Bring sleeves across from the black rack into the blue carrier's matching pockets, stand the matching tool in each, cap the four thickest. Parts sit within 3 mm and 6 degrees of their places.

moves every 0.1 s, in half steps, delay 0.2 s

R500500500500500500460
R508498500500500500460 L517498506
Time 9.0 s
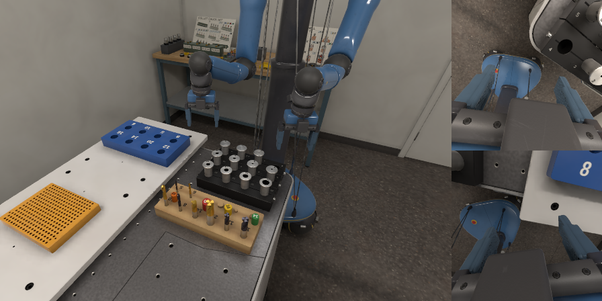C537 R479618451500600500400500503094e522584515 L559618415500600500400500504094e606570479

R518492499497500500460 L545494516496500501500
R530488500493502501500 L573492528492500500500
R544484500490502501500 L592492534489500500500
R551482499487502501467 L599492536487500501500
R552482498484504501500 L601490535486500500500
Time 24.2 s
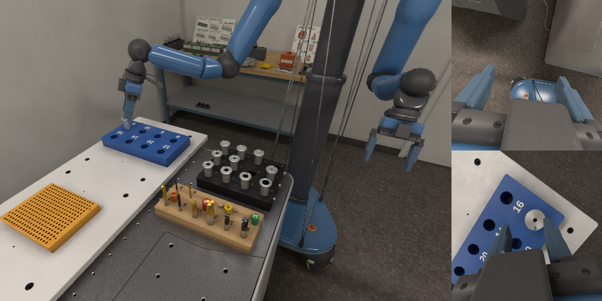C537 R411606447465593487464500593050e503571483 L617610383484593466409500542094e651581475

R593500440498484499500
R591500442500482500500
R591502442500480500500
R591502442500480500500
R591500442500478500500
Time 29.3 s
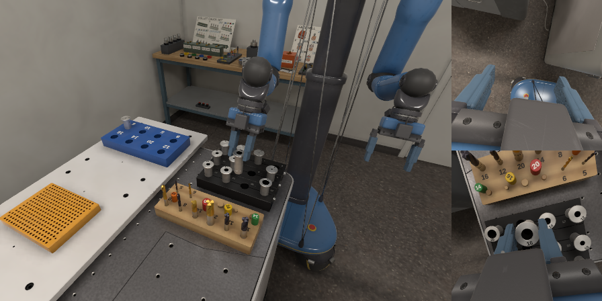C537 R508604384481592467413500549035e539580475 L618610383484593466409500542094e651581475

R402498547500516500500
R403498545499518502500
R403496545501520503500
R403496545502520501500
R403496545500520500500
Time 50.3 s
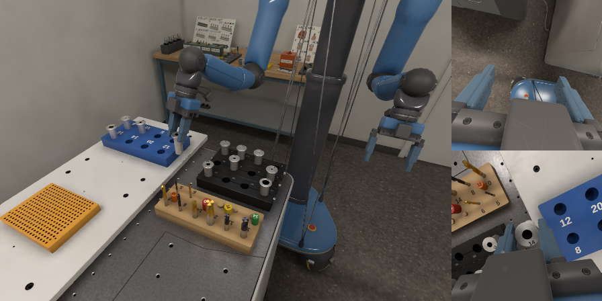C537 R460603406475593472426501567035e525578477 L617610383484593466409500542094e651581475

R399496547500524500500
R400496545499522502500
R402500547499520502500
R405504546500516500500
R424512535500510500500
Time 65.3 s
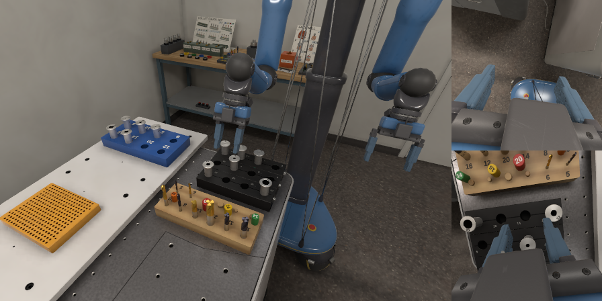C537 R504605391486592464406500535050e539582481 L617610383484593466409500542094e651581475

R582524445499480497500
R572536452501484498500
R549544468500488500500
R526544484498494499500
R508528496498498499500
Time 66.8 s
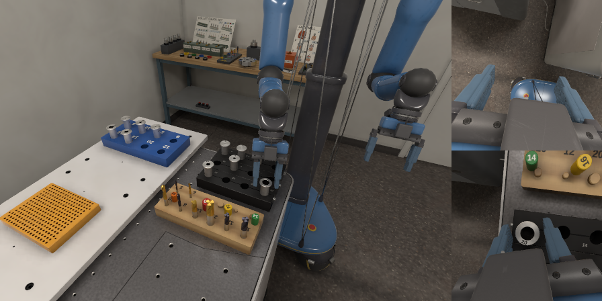C537 R530623374495592462401500513050e543580475 L618610383484593466409500542094e651581475

hold
R500500500500500500460
R500500500500500500460
R500500500500500500460
hold
R500500500500500500465
hold
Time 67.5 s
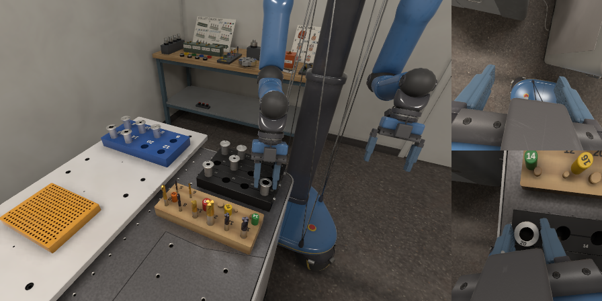C537 R530624374495592462401500513035e543580475 L618610383484593466409500542094e651581475

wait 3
R500458500
R496420502500502500500
R478416511500506500500
R454434521500510500500
R427454532500516500500
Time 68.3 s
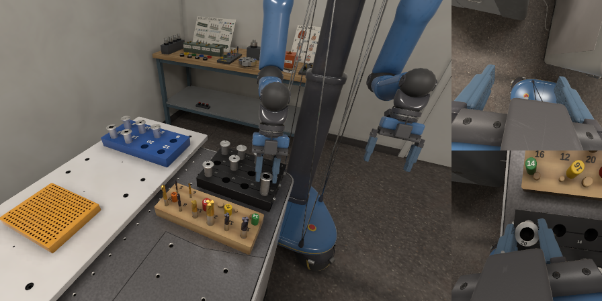C537 R529616374495592462401500514035e543580473 L617610383484593466409500542094e651581475

R409472539500520500500
R399486544500524500500
R398492546499526502500
R399494547499526502500
R400496545500528500500
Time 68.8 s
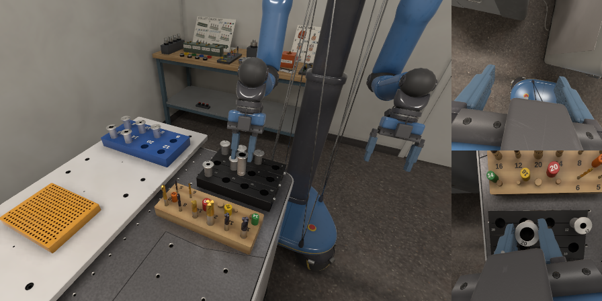C537 R509605383489593464404501529035e538580475 L617610383484593466409500542094e651581475

R400498545500530500500
R400498545502530501500
R400498545501528503500
R400498545499528502500
R399498547500528500500
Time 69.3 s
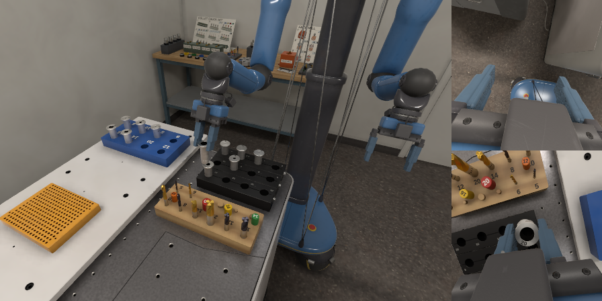C537 R481604396480593468416501553035e532580477 L618610383484593466409500542094e651581475

R400498545500528500500
R400498545502526501500
R400498545502522501500
R400502545499520502500
R406504544499518502500
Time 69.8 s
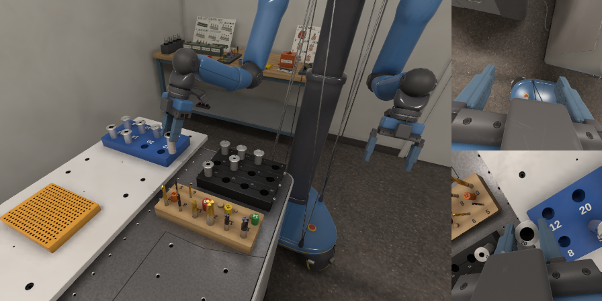C537 R454605408473593474432500573035e523578477 L617610383484593466409500542094e651581475

R423508537500512500500
R443510526500506500500
R471506514
R493498503501502503500
R503496499
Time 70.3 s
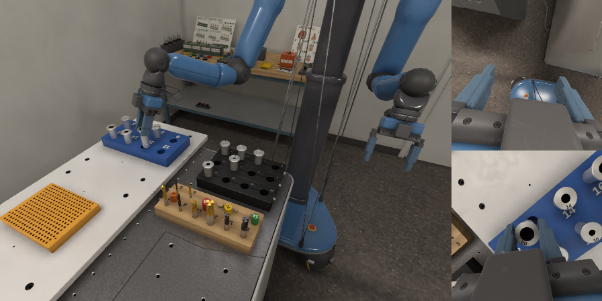C537 R430607419470593478443501582035e512574476 L617610383484593466409500542094e651581475

hold
hold
hold
hold
hold
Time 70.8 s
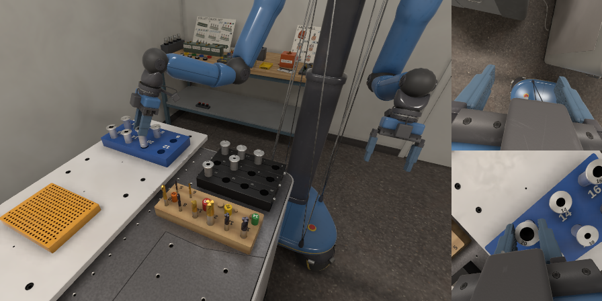C537 R430607419468592478443500582035e512574476 L618610383484593466409500542094e651581475

R502504501
R503510502
hold
hold
hold
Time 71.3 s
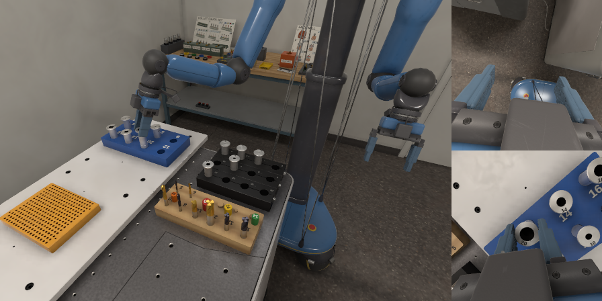C537 R430608419468592478443500582035e512574476 L617610383484593466409500542094e651581475

R500516500
R500532500
R500530500
R500516500
R500506500
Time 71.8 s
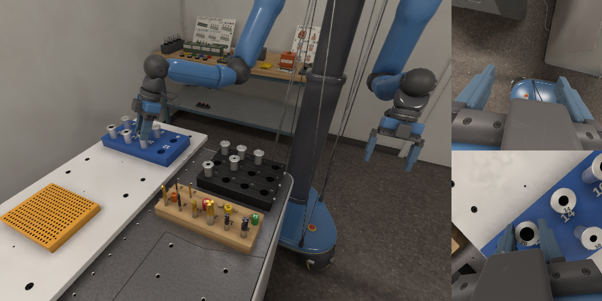C537 R430613420468592478443500582035e513574477 L617610383484593466409500542094e651581475

hold
R502500501
hold
R502502501501500498515
hold
hold
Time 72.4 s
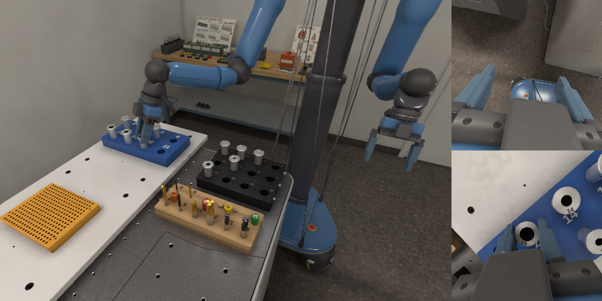C537 R430615419468592478443500582035e513575477 L617610383484593466409500542094e651581475

hold
hold
hold
R500494500
R500470500
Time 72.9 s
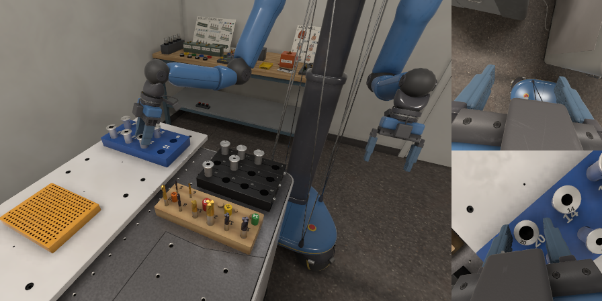C537 R430615420469593479443500582050e513575477 L617610383484593466409500542094e651581475

R504448498
R529450493500496500500
R558468487500490500500
R584484480500484500500
R599494476500480500500
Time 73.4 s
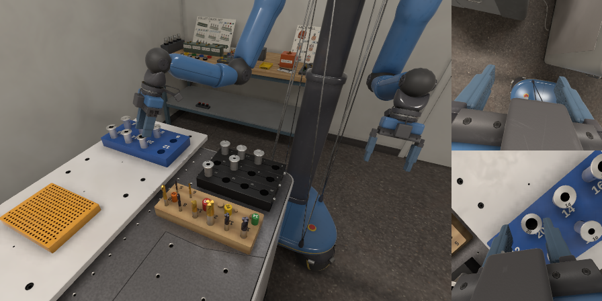C537 R434606419469592478441500581050e513574476 L617610383484593466409500542094e651581475

R605500475500478500500
R606502476498476499500
R606502476499474497500
R605500475501474498500
R605500475500474500500
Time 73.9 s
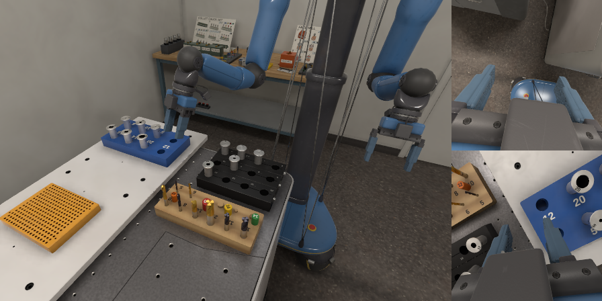C537 R461605412474592472426500568050e527580481 L618610383484593466409500542094e651581475

R605502475500472500500
R605506475500474500500
R604510477498476499500
R601522477499478497500
R590536479501482498500
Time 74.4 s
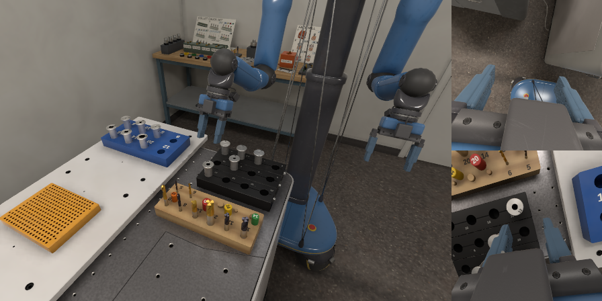C537 R490606405481592466412499548050e538583487 L618610383484593466409500542094e651581475

R561548486500488500500
R533548491498494499500
R514532497
hold
hold
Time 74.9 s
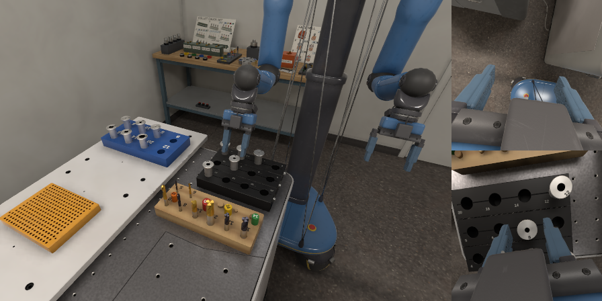C537 R508616401486592465407500537050e544584494 L618610383484593466409500542094e651581475

hold
R500518500
R500536500
R500534500
R500524500
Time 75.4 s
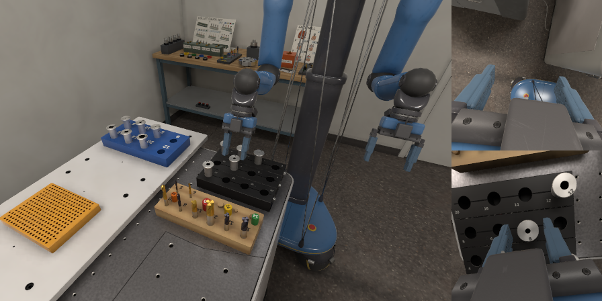C537 R508619401486592464407500537050e544584494 L618610383484593466409500542094e651581475

R500512500
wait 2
R500498500500500500460
R500500500500500500460
R500500500500500500460
hold
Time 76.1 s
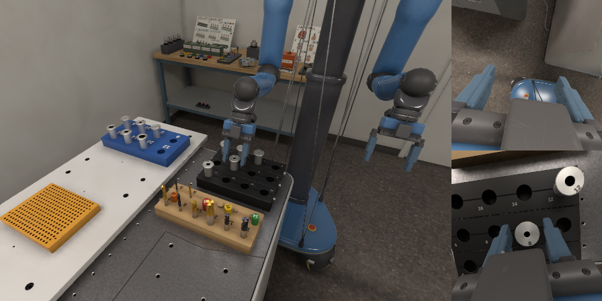C537 R508624401486592464407500537050e545584496 L618610383484593466409500542094e651581475

R500500500500500500463
hold
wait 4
R500458500
R496420502500502500500
R479416510500508500500
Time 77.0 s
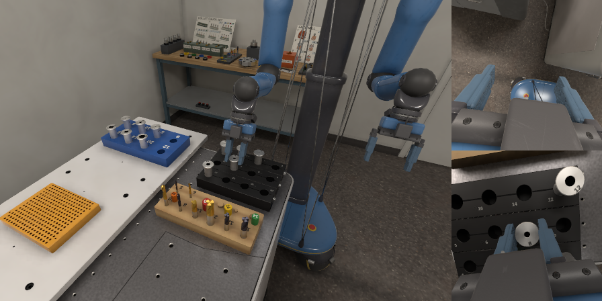C537 R508624401486592464407500537035e545584496 L618610383484593466409500542094e651581475

R456434521500514500500
R430456534500522500500
R410478545500528500500
R401490548500530500500
R401496548499532502500
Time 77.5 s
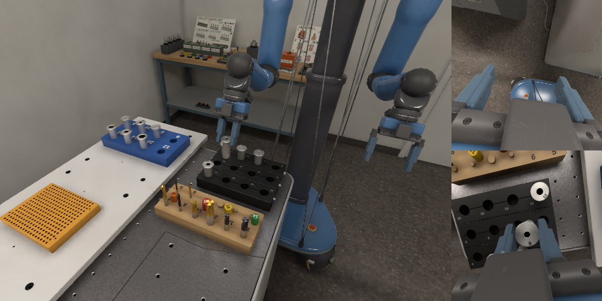C537 R499606406483593466411500546035e542584491 L618610383484593466409500542094e651581475

R401498548501534503500
R403498549502532501500
R403498549500528500500
R404500548499524502500
R418504541501518503500
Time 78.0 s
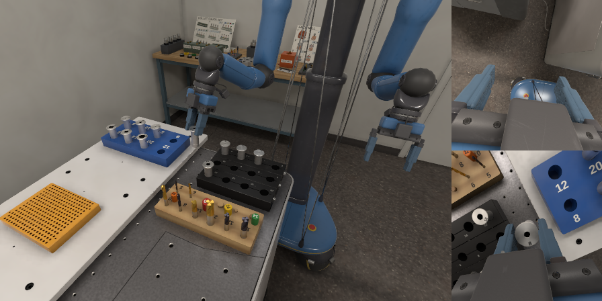C537 R472606419474593473429500570035e537583489 L617610383484593466409500542094e651581475

R442506531502510501500
R470502516
hold
hold
hold
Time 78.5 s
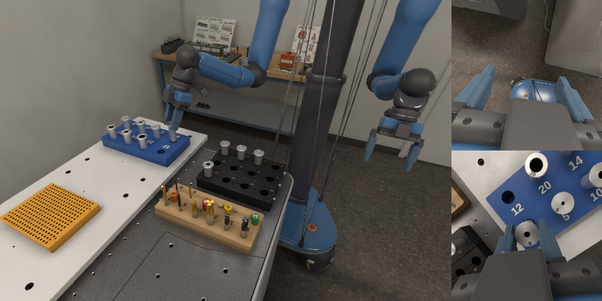C537 R453607428470593477439500579035e530582487 L617610383484593466409500542094e651581475

hold
R499498502
hold
hold
R502504501
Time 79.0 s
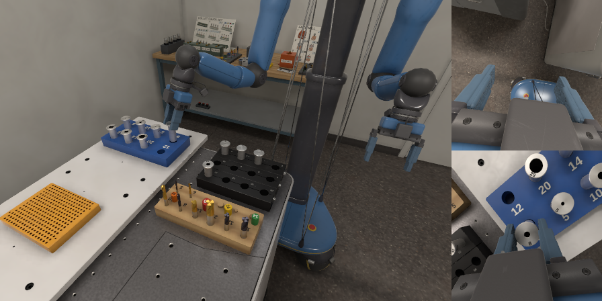C537 R453607428470593477439500579035e530582487 L617610383484593466409500542094e651581475

R502508501
R502506501
hold
R502498501
hold
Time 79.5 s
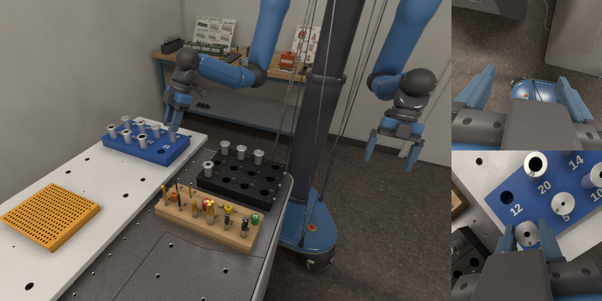C537 R453609428470592477439500579035e530582488 L617610383484593466409500542094e651581475

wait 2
R500516500
R500532500
R500530500
R500516500
R502506501
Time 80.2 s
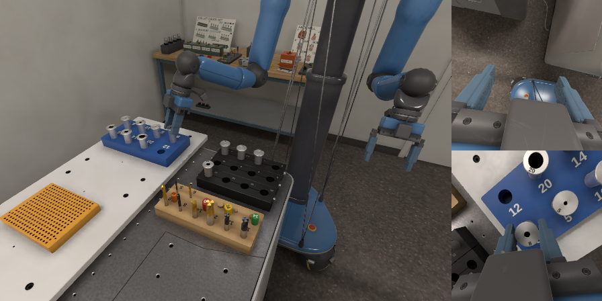C537 R453613428470593477439500579035e531582488 L617610383484593466409500542094e651581475

hold
hold
R502502501500500500515
hold
hold
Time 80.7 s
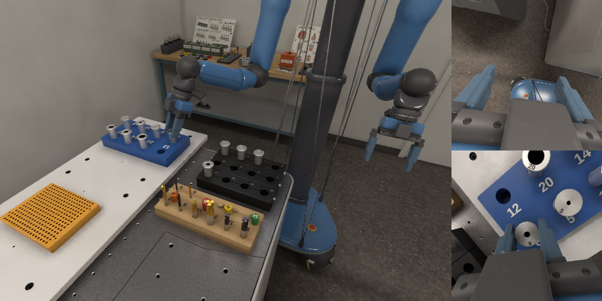C537 R453615428469592477439500579035e532582489 L617610383484593466409500542094e651581475

hold
R500484500
R500454500
R511444488500498500500
R528460471500494500500
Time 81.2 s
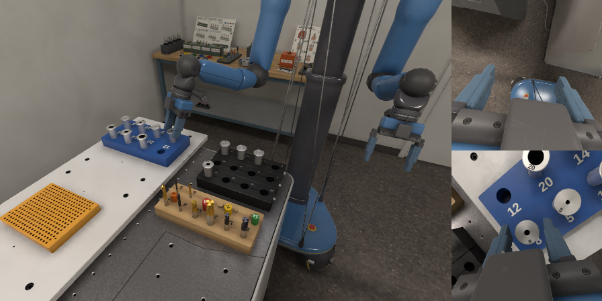C537 R453613429470592477439500579050e532582489 L617610383484593466409500542094e651581475

R547480450500486500500
R565492431500480500500
R576498421500476500500
R579500421500474500500
R576500421499472497500
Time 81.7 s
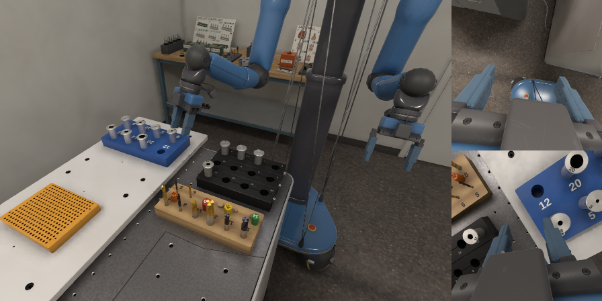C537 R465605416472592473430499571050e532582485 L617610383484593466409500542094e651581475

R575500423499474497500
R564508435498478499500
R543526455500482500500
R524544475500488500500
R512554489498492499500
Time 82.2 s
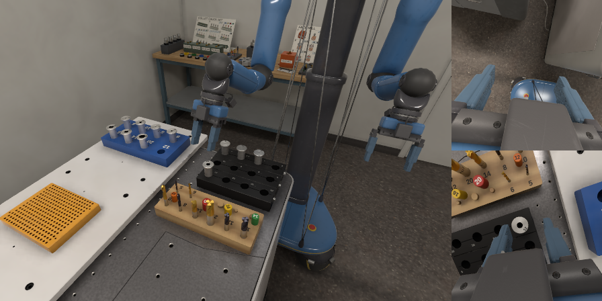C537 R484607396480592468415500553050e534581480 L618610383484593466409500542094e651581475

R504544498
R500522500
hold
hold
hold
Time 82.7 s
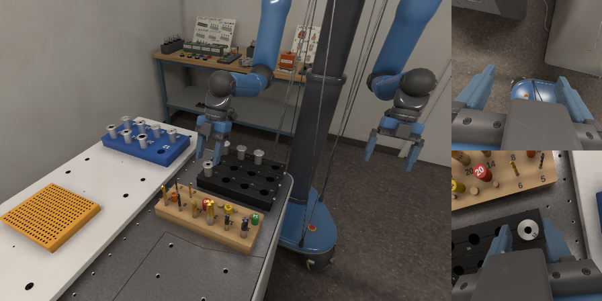C537 R487617394481592467413500549050e536581481 L617610383484593466409500542094e651581475

R500518500
R500536500
R499534502
R500522500
R502510501
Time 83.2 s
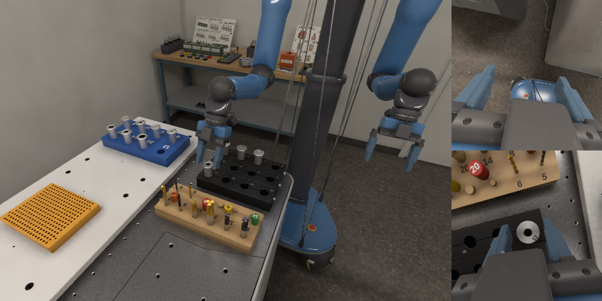C537 R487622394482592467413500549050e536582481 L618610383484593466409500542094e651581475

R502504501
hold
hold
R500498500500500500460
R500500500500500500460
R500500500500500500460
